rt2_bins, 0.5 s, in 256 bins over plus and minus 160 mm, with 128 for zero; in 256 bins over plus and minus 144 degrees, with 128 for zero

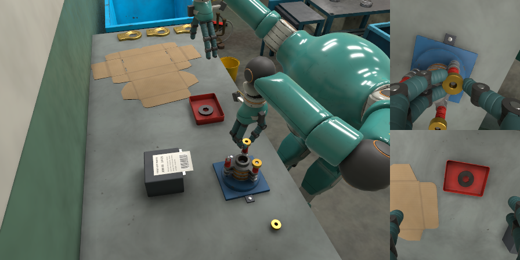R 400 -258 272, 0 0 -100, 0 100 0, 126, tips 0 -75 146, 12 74 147, -12 74 147. L 411 79 123, 1 0 -100, -100 -6 -1, 16, tips 0 17 145, 12 -17 146, -12 -17 146. Base. Camera 778 530 715, -29 -66 -70, -91 42 -1

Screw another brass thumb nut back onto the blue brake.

0 128 128 128 128 128 128 0 128 128 128 128 128 128 128 128 128 128 129 128 129 128 104 212 128 147 136 128 112 133 128 111 134 128 128 128
